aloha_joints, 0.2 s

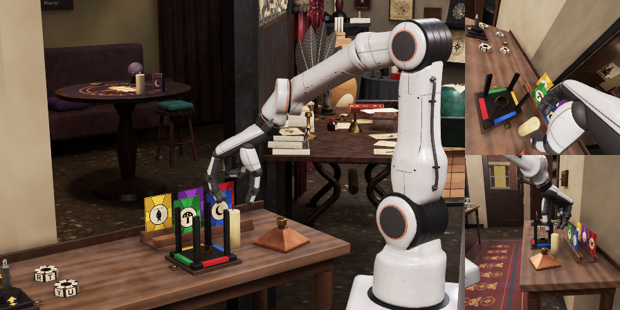R joints 37 -6 123 21 40 -62, 495 -236 134, 1 0 -100, 99 -13 1, 57, tips 21 27 176, 33 106 178, 9 105 178, -14 57 94, -30 56 85. Torso joints 414. Camera 30 1544 664, 25 -94 -22, -97 -25 -1
[0.653, -0.112, 2.142, 0.374, 0.703, -1.089, 0.42, 0.021, 0.027, 0.176, 0.033, 0.106, 0.178, 0.009, 0.105, 0.178, -0.014, 0.057, 0.094, -0.030, 0.056, 0.085, 0.414]

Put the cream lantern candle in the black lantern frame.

[0.653, -0.107, 2.154, 0.391, 0.683, -1.092, 0.42, 0.021, 0.027, 0.176, 0.033, 0.105, 0.178, 0.009, 0.105, 0.178, -0.014, 0.058, 0.094, -0.030, 0.056, 0.085, 0.414]
